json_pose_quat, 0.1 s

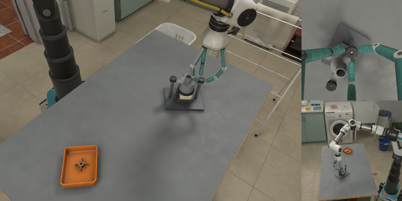R 479 -567 130, 0 0 -100, -35 -94 0, 29, tips 0 -21 199, 18 10 199, -18 10 200. Base. Camera 64 -1062 706, 27 59 -76, 94 -34 7
{"arm": {"position": [0.479, -0.567, 0.130], "rotation": [0.001, 0.984, -0.176, -0.002], "gripper": 0.029, "thumb": [0.000, -0.021, 0.199], "index": [0.018, 0.010, 0.199], "middle": [-0.018, 0.010, 0.200]}, "base": [0.000, 0.000, 0.000]}

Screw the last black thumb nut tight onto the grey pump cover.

{"arm": {"position": [0.480, -0.566, 0.127], "rotation": [-0.002, 0.995, 0.098, 0.001], "index": [0.019, 0.010, 0.200], "middle": [-0.018, 0.011, 0.200]}}
